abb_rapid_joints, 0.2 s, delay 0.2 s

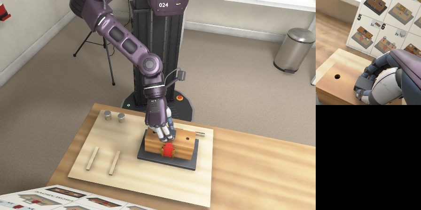R joints 98 34 -122 82 -126 38 -70, 655 -137 105, 20 38 -90, 89 -45 1, 18, tips 14 23 104, 20 53 105, 6 54 103, -8 36 47, -18 35 43. Torso joints 615. Camera 1034 -285 649, -66 18 -73, 23 97 4
MoveAbsJ [98.0,34.0,-121.7,82.3,-126.3,38.4,-69.6], vmax, fine, tool0;
g_MoveTo 17.7;
Set_thumb [13.6,23.4,104.2];
Set_index [20.0,53.2,105.3];
Set_middle [5.9,54.2,102.9];
Set_ring [-8.1,36.4,47.2];
Set_little [-18.2,34.6,43.0];
Set_torso [614.6];

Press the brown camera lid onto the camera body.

MoveAbsJ [98.9,34.3,-121.7,83.0,-124.8,39.1,-70.6], vmax, fine, tool0;
g_MoveTo 3.1;
Set_thumb [13.5,35.0,100.9];
Set_index [19.0,46.5,103.6];
Set_middle [5.3,50.8,102.9];
Set_ring [-8.3,35.7,46.8];
Set_little [-17.7,33.9,43.7];
